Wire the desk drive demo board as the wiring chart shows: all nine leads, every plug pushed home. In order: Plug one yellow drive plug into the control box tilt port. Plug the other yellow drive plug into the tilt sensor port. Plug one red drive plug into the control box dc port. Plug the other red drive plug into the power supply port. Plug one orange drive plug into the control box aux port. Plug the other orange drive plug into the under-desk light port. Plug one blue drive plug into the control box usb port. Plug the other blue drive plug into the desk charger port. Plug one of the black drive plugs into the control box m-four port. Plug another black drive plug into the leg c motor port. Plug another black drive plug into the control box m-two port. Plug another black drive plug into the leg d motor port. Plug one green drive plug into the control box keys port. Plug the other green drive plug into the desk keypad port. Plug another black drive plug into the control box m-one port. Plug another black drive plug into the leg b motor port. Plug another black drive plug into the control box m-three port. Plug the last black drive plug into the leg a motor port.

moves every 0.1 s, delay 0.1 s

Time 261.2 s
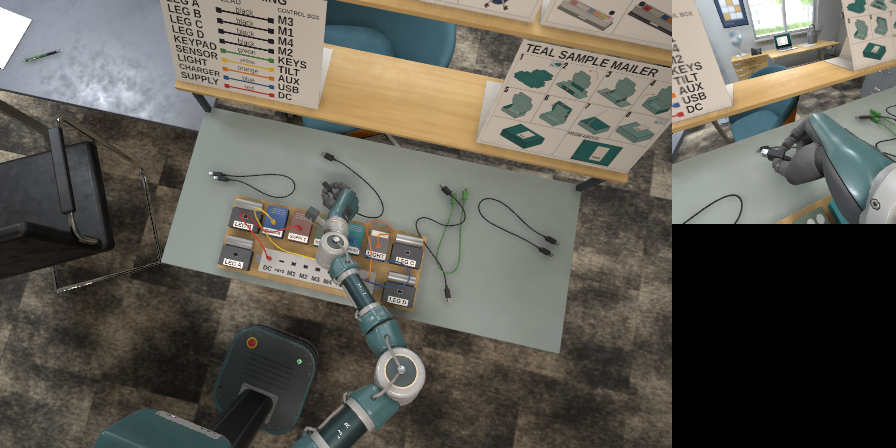C581 R489786316459572556578496562001t517535624i516558625m507545563r490543555l478542551e525725206

B492555451
B493549457
B493543464
B494535470
B496526477
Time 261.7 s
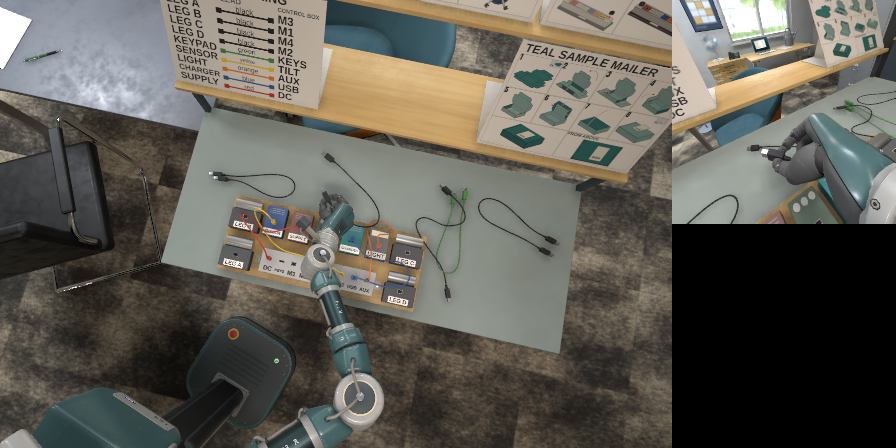C581 R488786309468572562587496549001t517535624i516558625m507545563r490543555l478542551e504725193

B497516485
B498507494
hold
hold
hold
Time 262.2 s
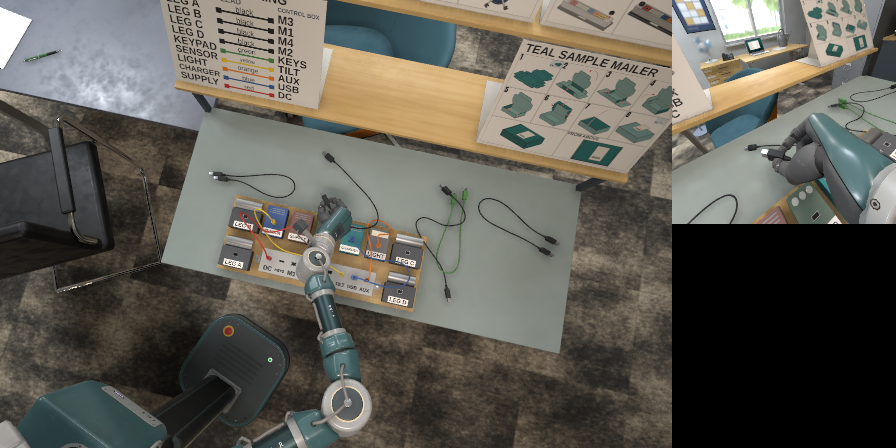C581 R487786308470572563589496546001t517535624i516558625m507545563r490543555l478542551e498725190

hold
hold
hold
hold
hold
R498497486490493493500
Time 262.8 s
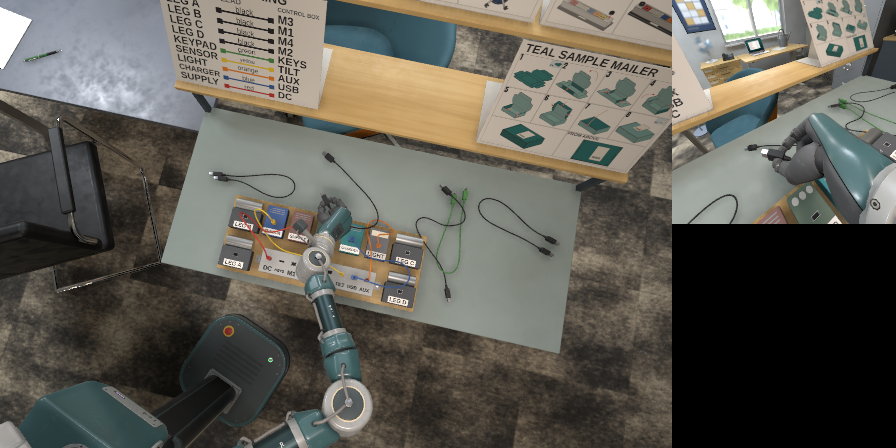C581 R487786308470572563589496546001t517535624i516558625m507545563r490543555l478542551e498725191

R498494473479487486500
R499491469475484482500t500513495i503485494e506447504
R498493472475483480500t500516494i503482492e500451511
R496495476475483478500t501519493i504479491
R495497477476483476500t502523491i504478490
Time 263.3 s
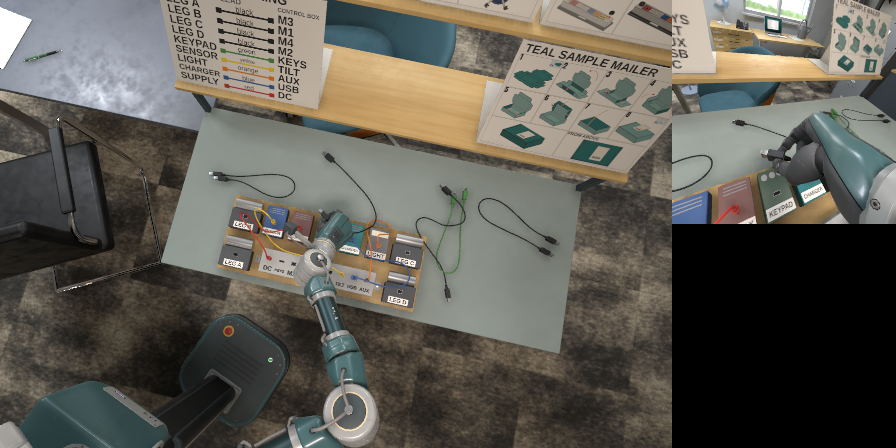C581 R488785297477590537578495562001t516535624i516557625m507545563r490543555l478542551e500707192

R495501477478483475500t503526489i505475488
R495502477480483474500t503528488i505473487e493489511
R495503477483483473500t503525490i504476489e495499509
R494504476485483471500t503526488i505474487e496506508
R494505474487483470500t502519493i503481492e497509506
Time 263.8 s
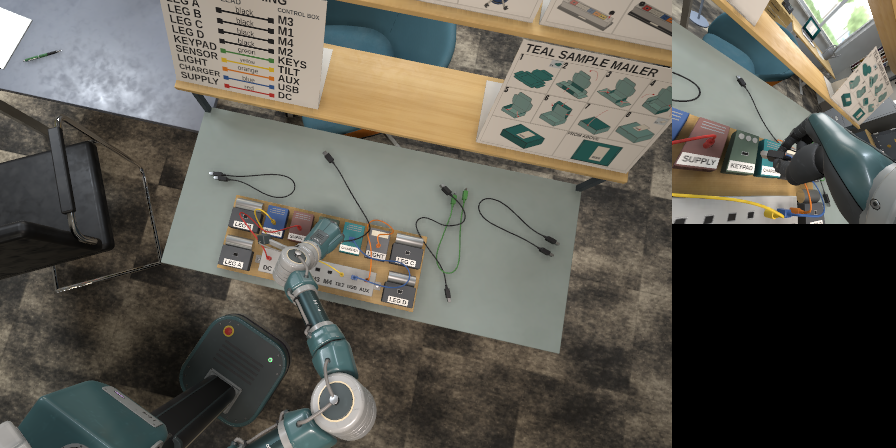C581 R487786282520598495550494586000t516536624i516557625m507545563r490543555l478542551e496697198

R494506471488484470500t502515495i503485494e499517503
R495512467491485472500t502518493i503482492
R496520465494487475500t503521492i504479491
R497530474497492485500t503524490i505476489e506548485
R498535486499497494500t503526489i505474487e505551484
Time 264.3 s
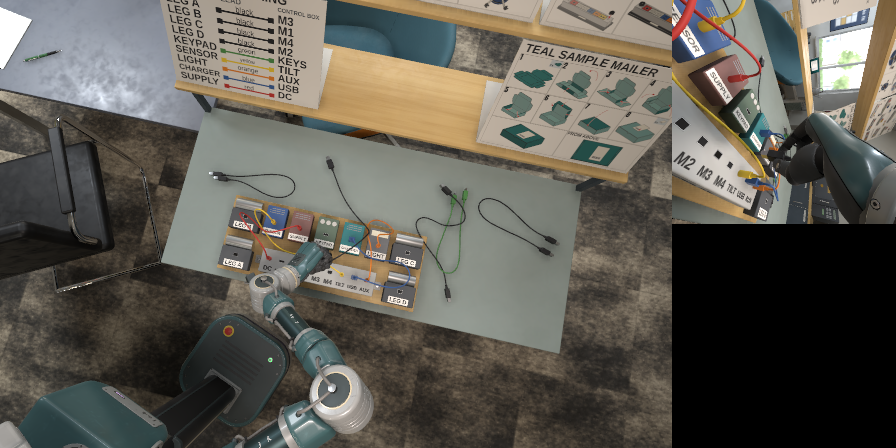C581 R487790266567574491520493598000t516535624i516557625m507545563r490543555l478542551e496704200

R502525493t503524490i505476489
R499508500t503522491i504478490
Rt501514495i503486494l500500499
Rt501513496i502487495
hold
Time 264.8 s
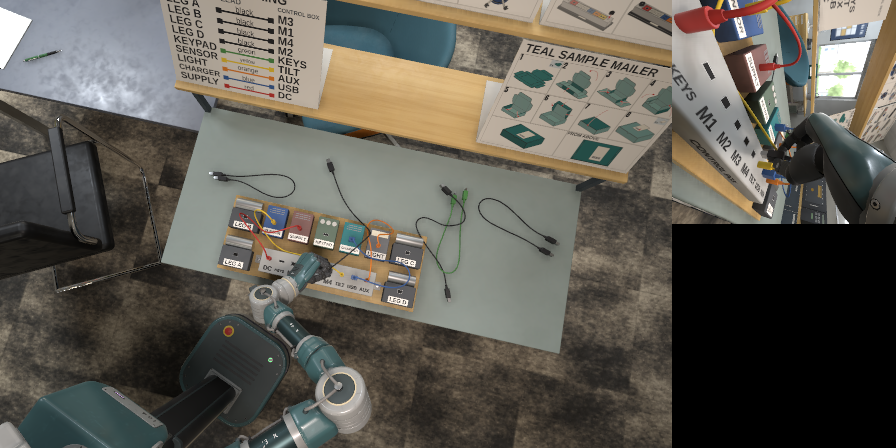C581 R487800263571570493517493598000t516535624i517557625m507545563r490543555l478542551e497717196

hold
R500500500
R500499500
hold
hold
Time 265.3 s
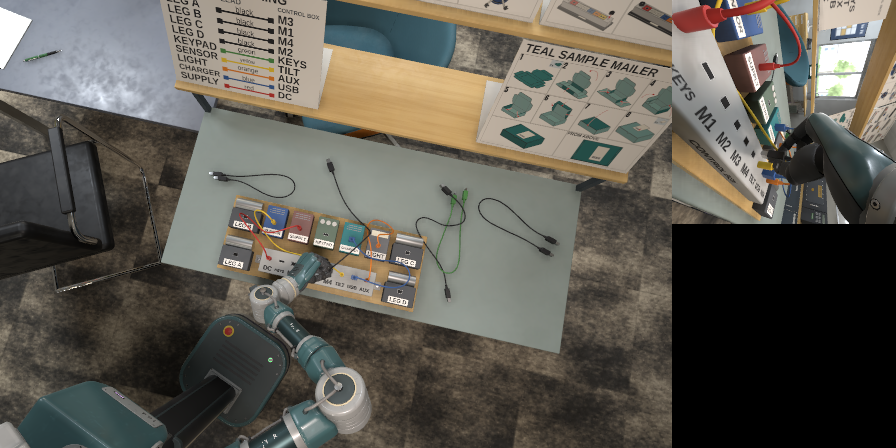C581 R488800263571570493517493598001t515535624i516557625m507545563r490543555l478542550e497717196

hold
R498504499500502498500
R498509498500504497500
R497510498
R498507499
R499506500
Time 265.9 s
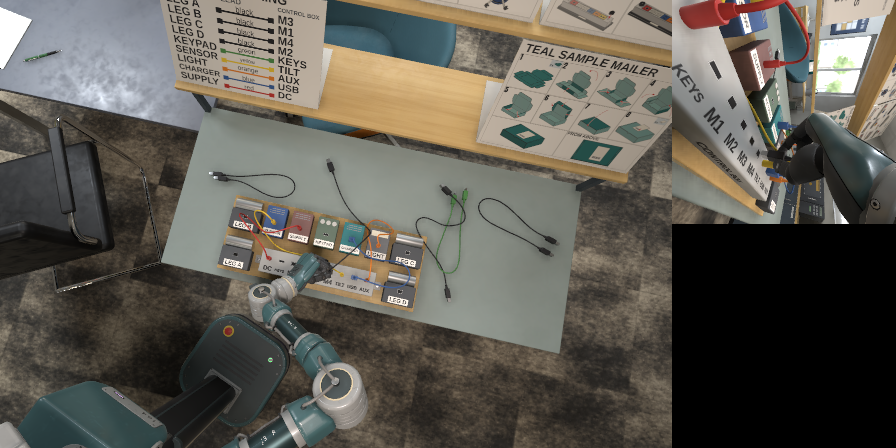C581 R487803262572568490521492598001t515535624i516557625m507545563r490543555l478542550e495720198

R498506499
hold
hold
Rt502517494i503484494r500500501l501500501
Rt502519493i503481493
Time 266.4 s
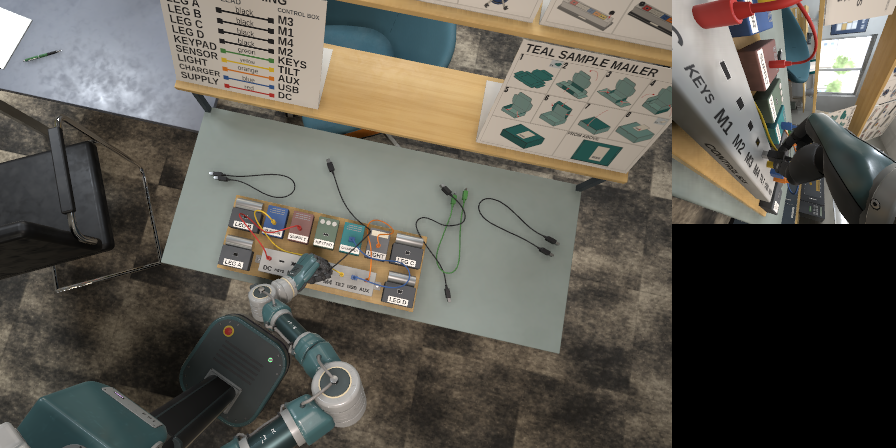C581 R487805262573568490520492598001t515535624i516557625m507545563r490543555l478542550e495722198

Rt502522492i504478491
Rt503525490i505475489
Rt504531486i506470484
R499503498t506541477i509460474
R500506497502500499500t506542476i509459473e500509496
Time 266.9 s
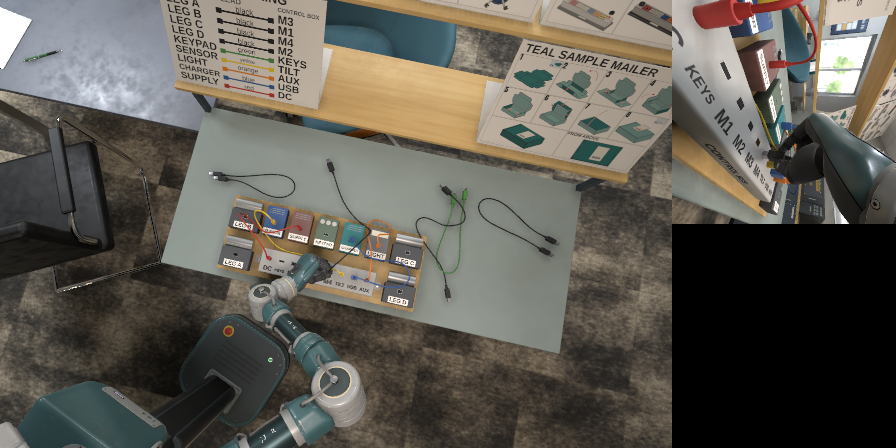C581 R487805262573568490520492598000t515536624i516557625m507545563r490543556l478542551e495722198

R499509495503500499500t507542475e501514492
R499511493503500500500i510458472e501516491
R499511493503500500500e500513493
R499513492502500499500
R500512493502500499500t509536478i511453471
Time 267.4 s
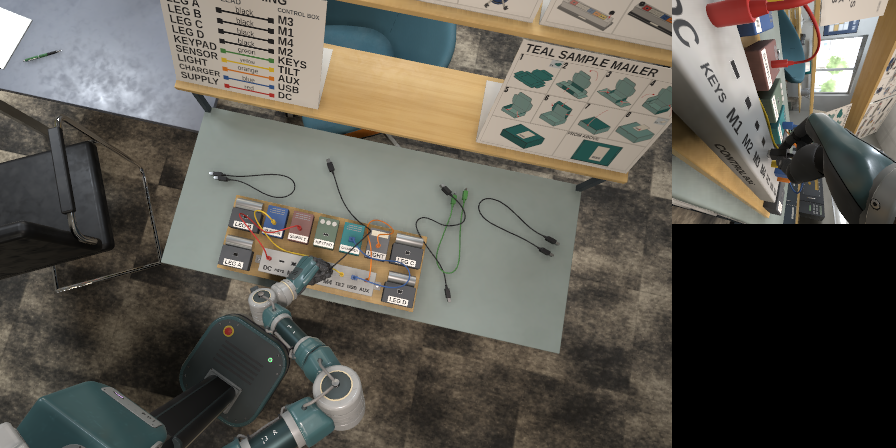C581 R487807261573568494520487597000t512542622i515562626m507545563r490543556l478542551e495727195

R500512493501500500500
R500512493500501501500
R500513493500501501500t511531481
R500513493
R500512492498500500500
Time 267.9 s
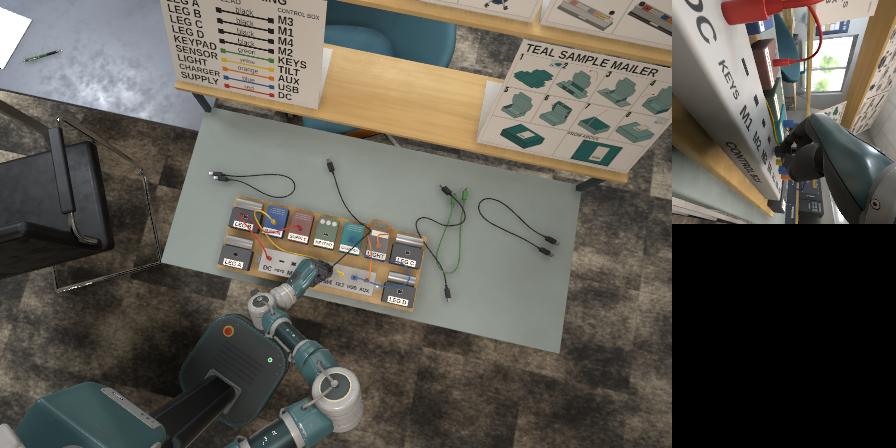C581 R487809260574567497520481596000t508548619i514567627m507545563r490543556l478542551e495729194

R500512492
R500511493
hold
Rt513525484i512445470
hold
R500510493
R500511492
R500511491
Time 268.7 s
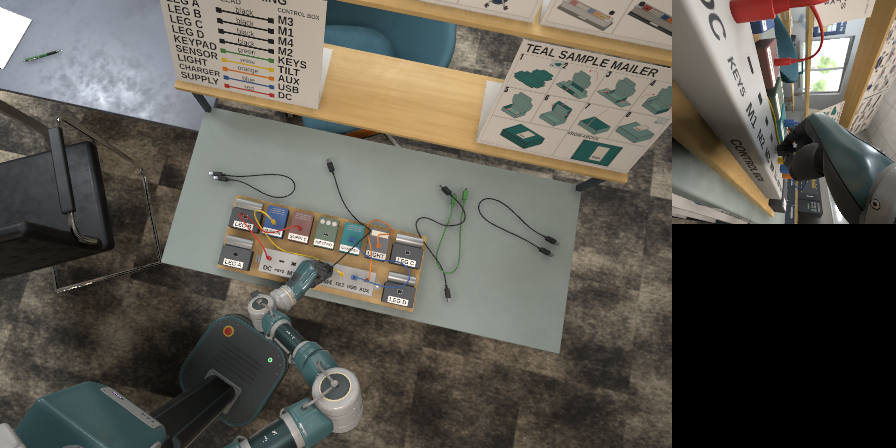C581 R487810259575566499520480596000t507552618i514570627m507545562r490543556l478542551e495730194

R499511490
hold
hold
R500502501499500501500
R501497508500500500500t510515492i509453480m500500502r500499501l500499501
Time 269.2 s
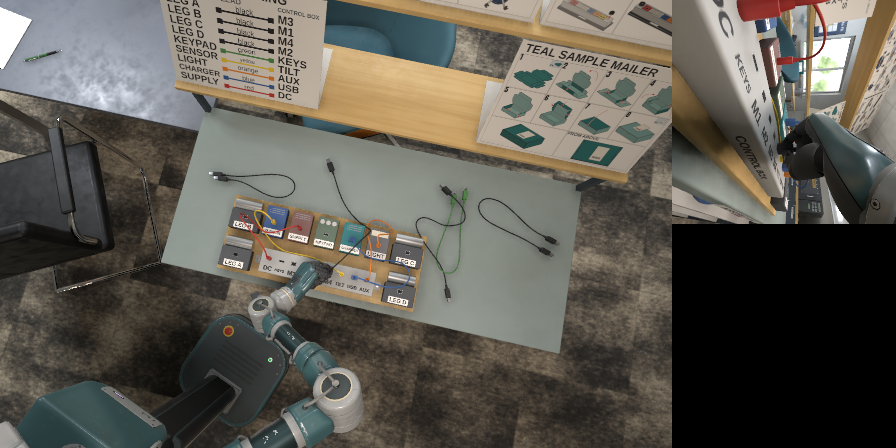C581 R487810258575566499520480596000t509553618i514571627m507545563r490543556l478542551e495731193

R501496509t507496501i504473492m500498504r500498504l501498503
R500497506t506481505i501494498m500499507r500499506l501498507
R495496503t506482504i500501499r500499505l500499504
R489492501t505485503m500500503r500500502l500499502
R483486502t501493501i500503500m500500502r500500502l500500502e497495508
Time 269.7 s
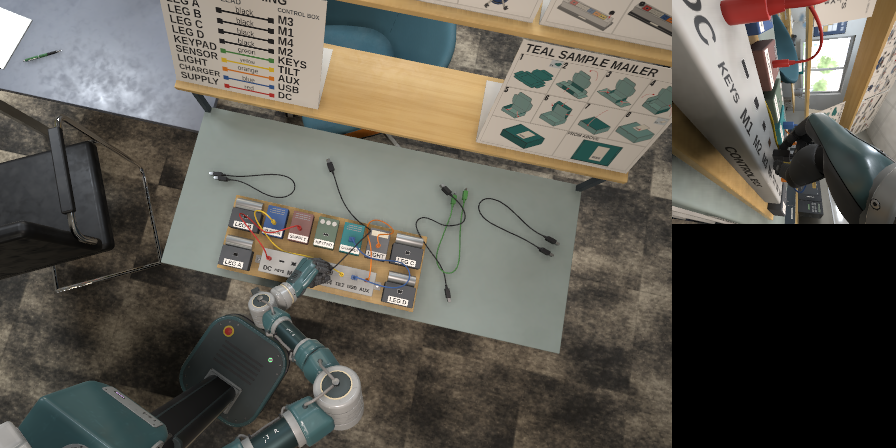C581 R487809261575566498520480596005t515533623i515563625m507544569r490541562l479539557e494730194

R480482503t500499500m500500502r500500502e497493510
R479476504t499502500m500500502r500500502e498491509
R482473504m499500502r500500502l501500502e499490507
R489481502m499500502e500492504
Ri500499500m500500502r500499501
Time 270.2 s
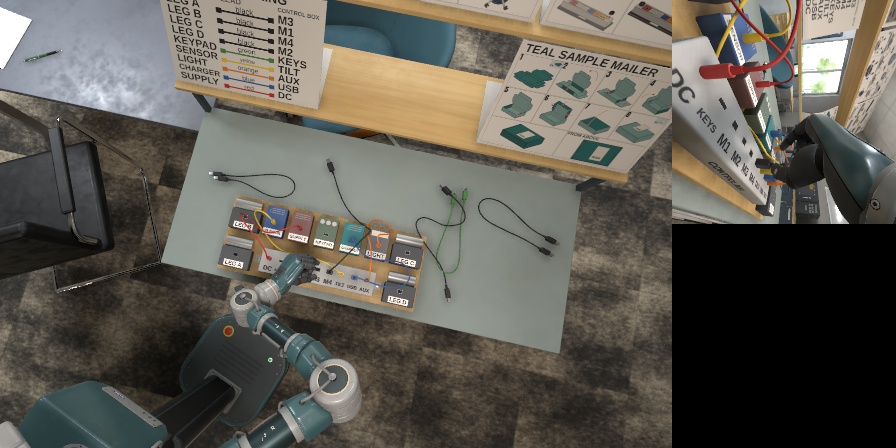C581 R477798263575566499520480596012t515528625i515566625m506544572r490541565l479539559e493726198

Rm500500502
hold
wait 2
R497500500
hold
hold
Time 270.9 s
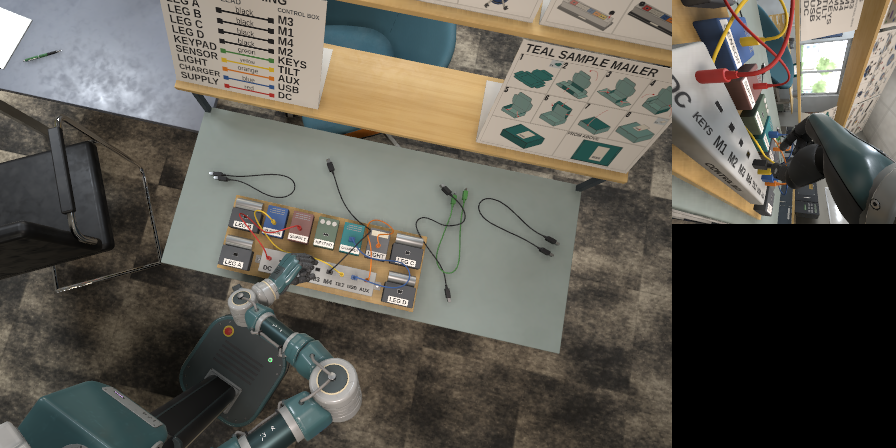C581 R477797263575566498520480596011t515528625i516565625m506543574r490540566l479539560e493726199

hold
Rt499499500i499502500
Rt500491502i499512502
Rt500477502i499526502
Rt500467499i500532499
Rt500470497i501526496
hold
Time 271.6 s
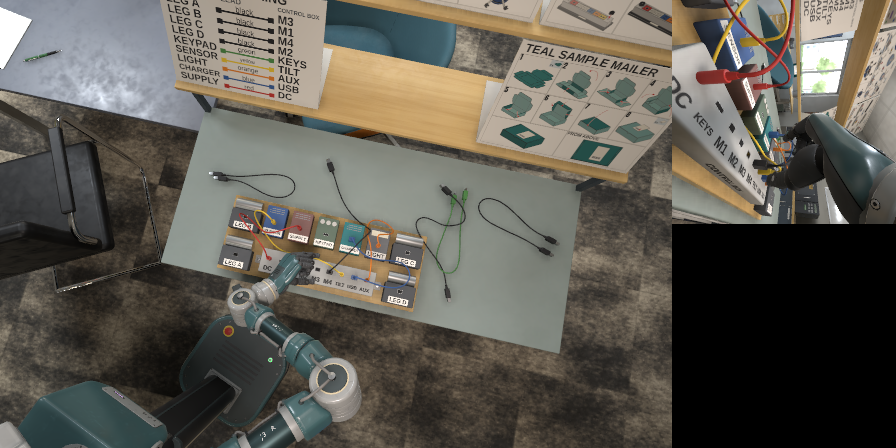C581 R477797263575566498520480596037t515512627i514586628m506544574r490540566l479539560e493726199

Rt500492498
Ri500502499
hold
R498489501t500505501i500495501
R498470504500501502500t500510501i500491501
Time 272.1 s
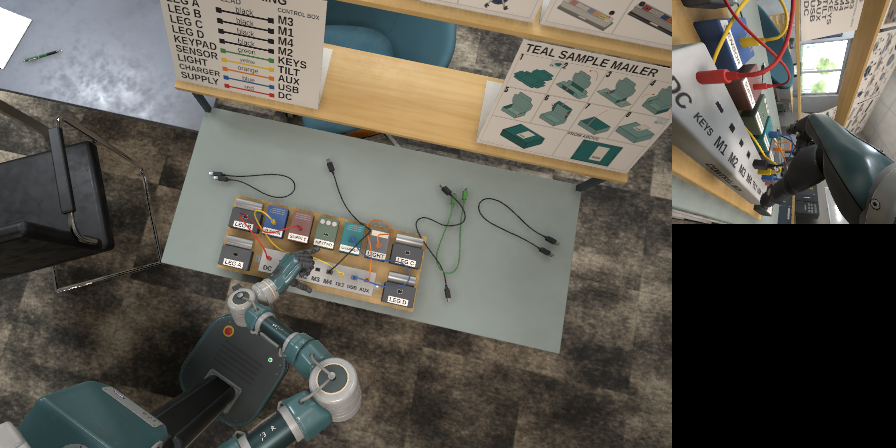C581 R477797263575566498520480596070t515488623i515604624m506544574r490540566l479539560e493726199

R499460514501505508500t500512501i500490500e506478499
R500463529503512518500t500511499e502482503
R500474539505517525500t500510493i500498497e498491506
R499485540507518527500t500512486i499495490e496499507
R499493537510518526500t501511484i501489482e495506506
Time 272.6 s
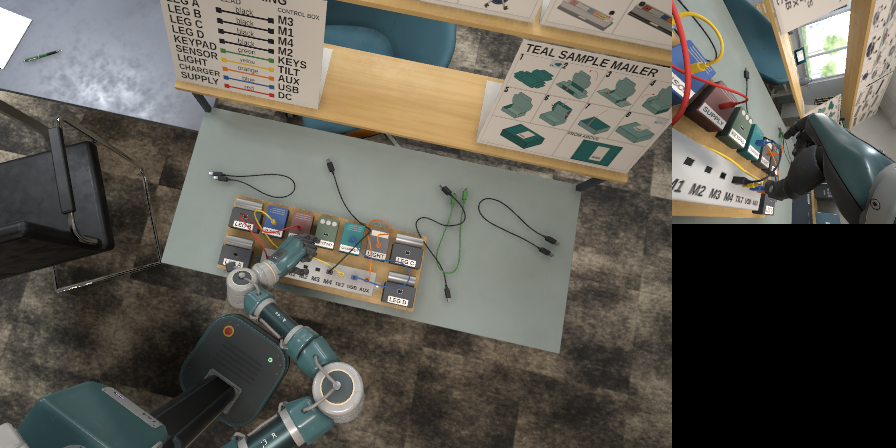C581 R477783271562578493534482592048t515503624i515590626m506544574r490540566l479539560e494718200

R500496534512517525500t501509489i501490485e495510504
R501498531514517524500t501512495i501490492e496513501
R500499530516518523500t501508499e496513501
R499500530518518522500t500506498i501493497m500500499r500500499l500500499e495515501
R499499531519518521500t500497499i500498499m500500499r500500501e494515502
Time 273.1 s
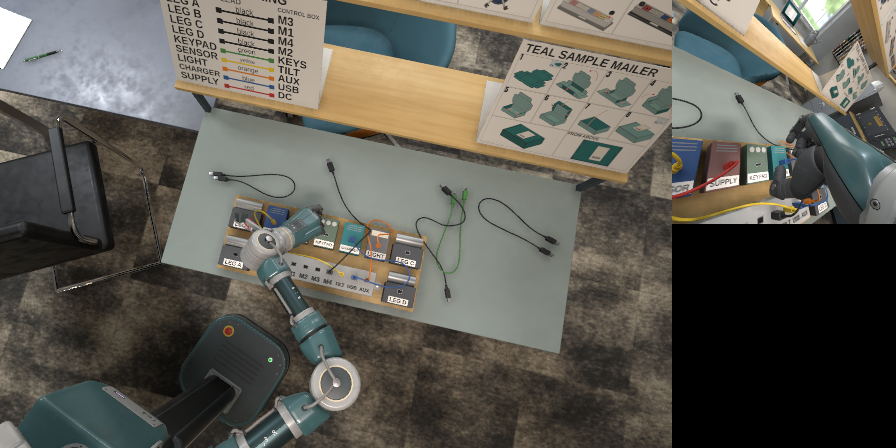C581 R476781292514599500571490570020t517523607i516573608m506544575r490540566l479539560e492723202

R499501532521518519500t500499499i500497500m501500500r500500501
R498501535522518517500m500500501
R497501536521516514500t500503501
R497501535519514511500t500507498i501493497m500500499r500500498
R497501527514509507500t500501500i500500501m500500499r500500499l500500501
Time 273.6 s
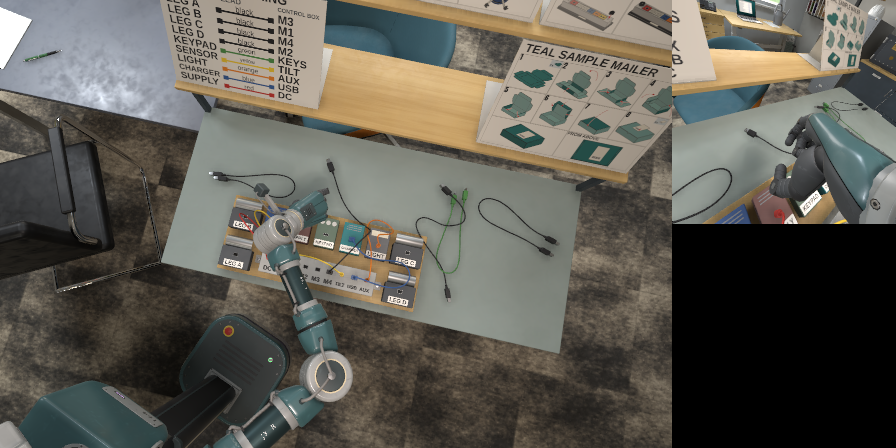C581 R475781311486592536591497541018t517523606i517569607m506544575r490540566l479539559e486732205

R497500513507504503500t501503499i501496499l501500500
Rt500498501i499503501m500500501r500500501l500500501
hold
hold
B503499500
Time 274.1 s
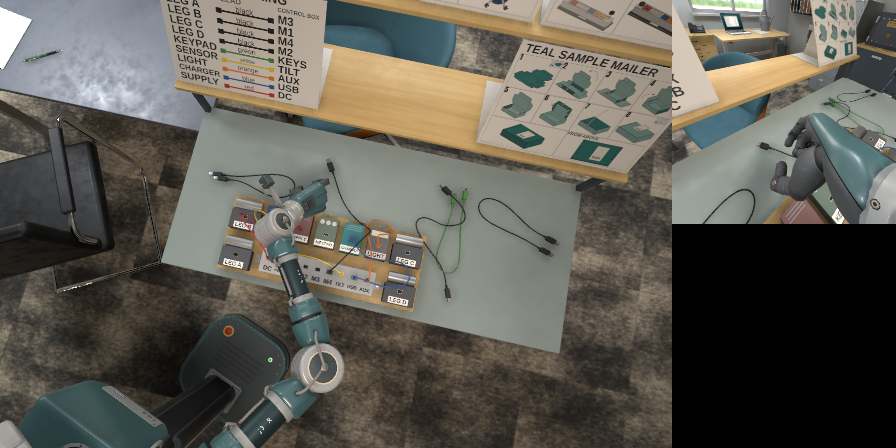C581 R474781319484586549594499533014t517526606i517567607m506543574r490540566l479539560e483736207

B511497501
B522495501
B533494501
R501502502 B539492501
B541492502
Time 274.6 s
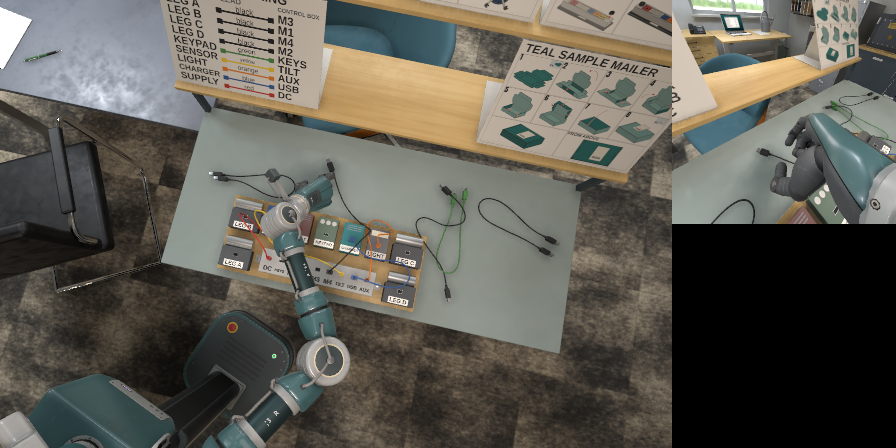C581 R479781324484586549594499534015t517525606i517568607m506543574r490540566l479539560e488736214

B538492502
B531494501
B520496501
hold
hold
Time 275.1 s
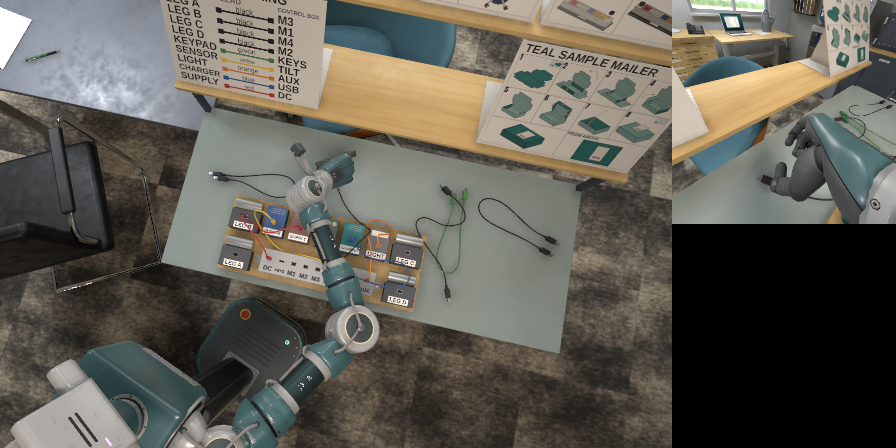C581 R491782338483586549594499534015t517525606i517568607m506543574r490540566l479539560e501736227

hold
hold
hold
hold
hold
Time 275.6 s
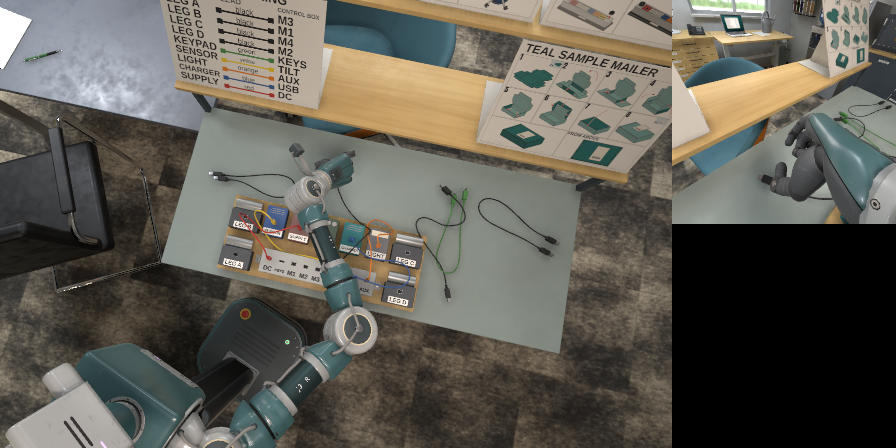C581 R491781338484586549594499534016t517525606i517568607m506543574r490540566l479539560e501736227

hold
hold
hold
hold
R499522500
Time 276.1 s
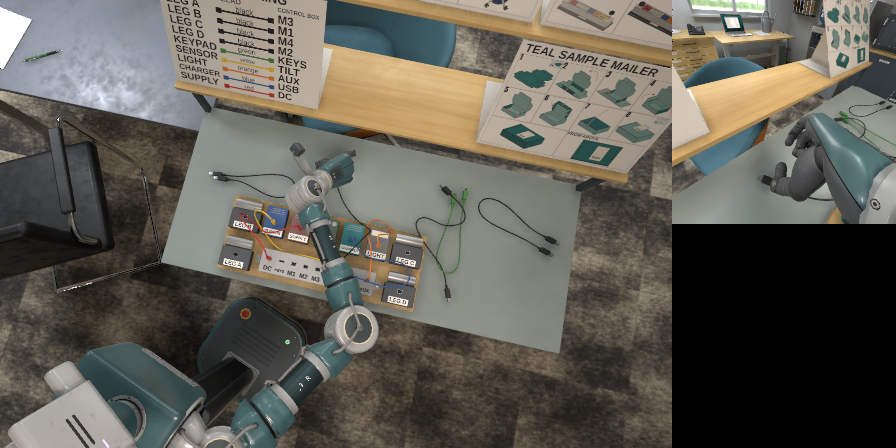C581 R491781338484586549594499534016t517525606i517568607m506543574r490540566l479539560e501736227

R499545500
R499561499e483525502
R499561499e480523503
R499555499e479521504
R498544498e481517504
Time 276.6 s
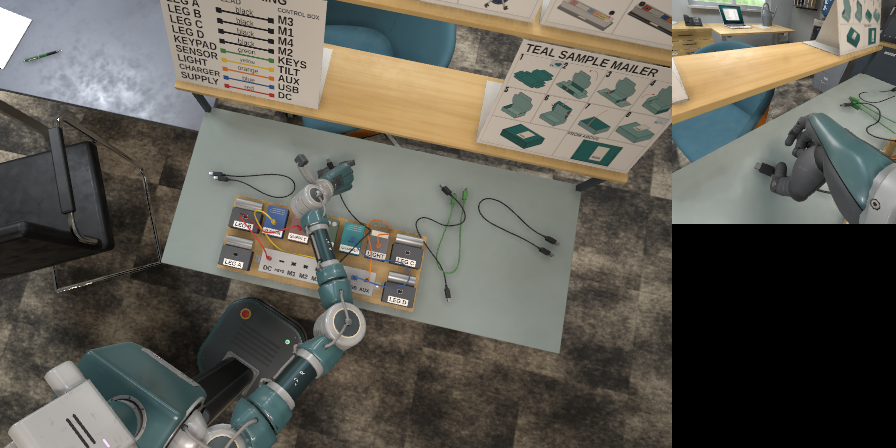C581 R491806339483586548594499534016t517525606i517568607m506543574r490540566l479539560e495745227

R499525498
hold
hold
hold
hold
R495511510500501501500
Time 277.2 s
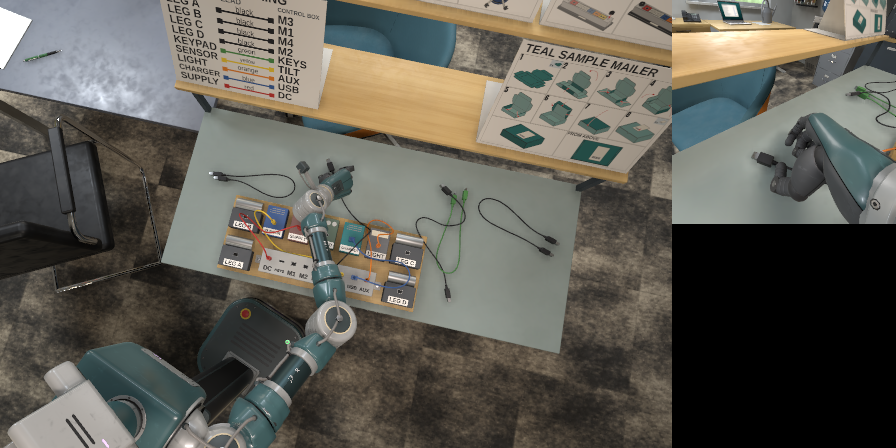C581 R492815338483586549594499534016t517525606i517568607m506543574r490540566l479539560e490749228

R492522519500501502500
R491526516
R495522508
R498516501
R499509498
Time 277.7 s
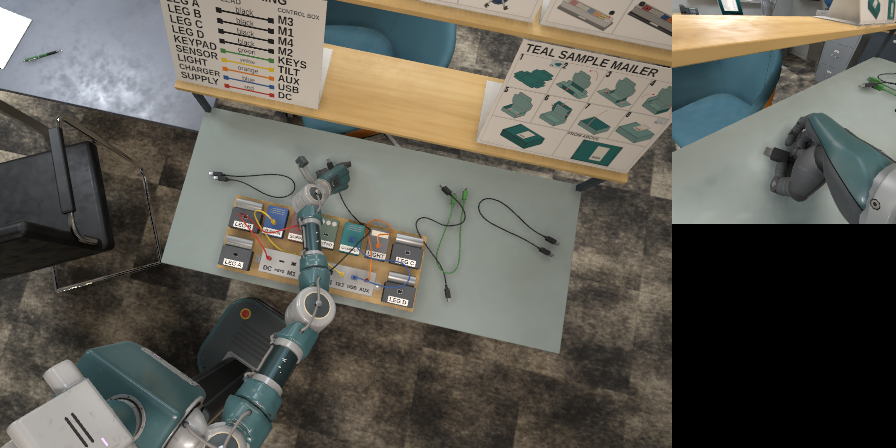C581 R489824344482586548594501534016t517525606i517568607m506543575r490540566l479539560e477751236

hold
Ri500500501
R499502499
hold
Rt499500501
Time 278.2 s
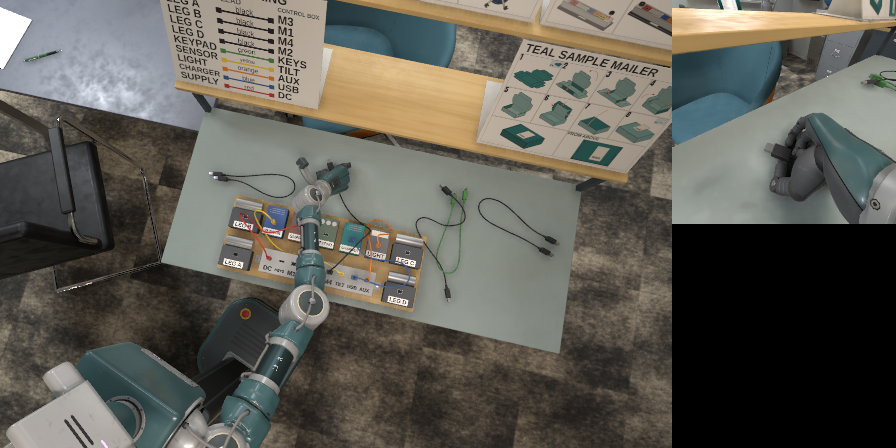C581 R489827345482585549594500534015t518525606i517568607m506543574r490540566l479539560e474752237

Rt500502501i500498501
Rt500505501i500496501
Rt500505500i500495500
Ri501495500
Ri500495500
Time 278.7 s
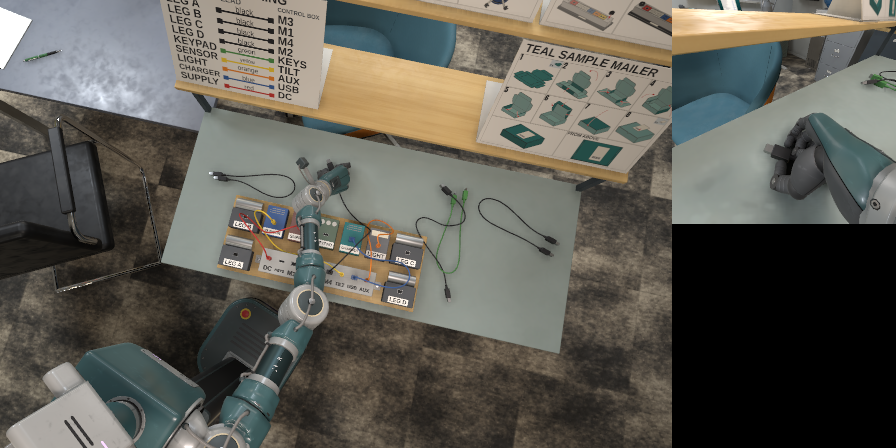C581 R490827345482585549594500534011t518529607i517565608m506543574r490540566l479539560e474752237

Rt499502500i500495500
Rt499502500i500496500
Rt500503499i501496499m500500499l500500499
Rt501513494i503487493m500500497r500500497l500500497
Rt502522488i504480487l501500497
